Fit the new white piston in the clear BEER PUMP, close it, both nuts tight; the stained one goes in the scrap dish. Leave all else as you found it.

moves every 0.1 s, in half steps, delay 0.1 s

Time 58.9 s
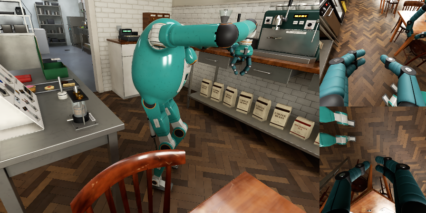C526 R611561499501600500598499481012t500485646i512514647m488513646e562510443 L635551550537560429411500454034t500526646i512475647m488475647e597544660

B495536434
B495537432
B495538431
B495539430
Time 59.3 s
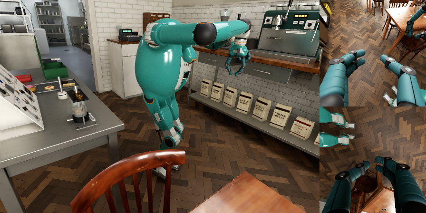C526 R602561496501600500592499462012t500485646i512514647m488513646e543510451 L636551542522560423404500473034t500526646i512475647m488475647e621544656

B495539429
B495540428
B494540427
B494540427
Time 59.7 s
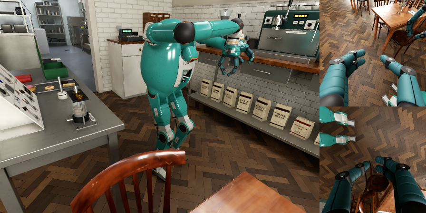C526 R592561495501600500582499443012t500485646i512514647m488513646e525510464 L635551532504560420400500494034t500526646i512475647m488475647e645544648

B494541426
B495541426
B495541425
B495541425
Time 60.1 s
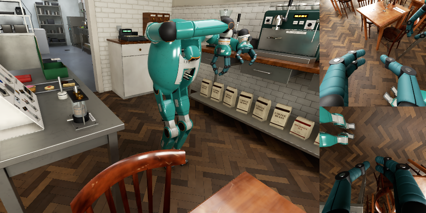C526 R582561497501600500567499426012t500485646i512514647m488513646e509510481 L631551524486560421401500517034t500526646i512475647m488475647e667544634

B494542425
B494542425
B494542425
B495541425
